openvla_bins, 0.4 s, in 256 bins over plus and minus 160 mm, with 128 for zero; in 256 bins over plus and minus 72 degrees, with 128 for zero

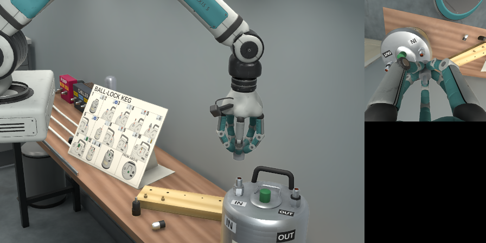R 141 62 1222, -2 93 37, 17 -36 92, 19, tips 0 -17 145, 16 -5 145, 10 14 145, -11 14 145, -17 -6 145. Base. Camera 859, 2 -93 -36

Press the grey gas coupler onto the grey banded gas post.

127 127 129 128 128 128 6 128 128 128 128 128 128 128 128 128 128 128 128 128 128 128 131 118 128
